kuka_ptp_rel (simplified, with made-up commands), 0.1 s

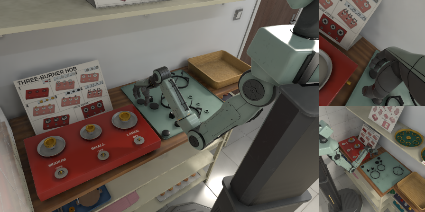R joints -27 16 109 -1 -88 2, 584 273 97, 0 1 -100, 91 41 0, 63, tips 20 15 148, 31 97 150, 8 97 150, -13 48 79. Torso joints 679. Base. Camera -385 467 909, 72 -23 -65, -22 -97 9

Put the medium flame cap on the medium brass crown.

PTP_REL {A1 1.25, A2 1.48, A3 -3.61, A4 0.76, A5 2.14, A6 -1.09}
GRIP(62.8)
